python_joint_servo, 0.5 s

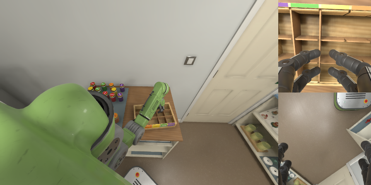R joints 30 -36 91 64 105 164 -15, 379 -371 1065, 0 0 -100, 0 100 0, 126, tips 18 -74 147, 18 74 147, -18 74 147, -18 -74 147. L joints 7 3 36 74 119 149 70, 521 250 972, 1 0 -100, -74 67 -1, 14, tips 19 15 147, 18 -15 146, -18 -15 147, -18 15 147. Torso joints 823. Base. Head 42 47. Camera 93 53 1670, 50 46 -73, 67 -74 0
right.servo_j([0.527, -0.636, 1.582, 1.115, 1.838, 2.870, -0.261])
right.gripper.move(0.126)
right.move_thumb(0.018, -0.074, 0.147)
right.move_index(0.018, 0.074, 0.147)
right.move_middle(-0.018, 0.074, 0.147)
right.move_ring(-0.018, -0.074, 0.147)
left.servo_j([0.122, 0.058, 0.637, 1.285, 2.086, 2.592, 1.229])
left.gripper.move(0.014)
left.move_thumb(0.019, 0.015, 0.147)
left.move_index(0.018, -0.015, 0.146)
left.move_middle(-0.018, -0.015, 0.147)
left.move_ring(-0.018, 0.015, 0.147)
torso.move(0.823)
base.move(0.000, 0.000, 0.000)
head.move(0.733, 0.822)

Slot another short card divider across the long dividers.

right.servo_j([0.527, -0.632, 1.580, 1.114, 1.838, 2.870, -0.260])
left.servo_j([0.368, -0.160, 0.813, 1.381, 1.947, 2.755, 1.140])
head.move(0.730, 0.821)
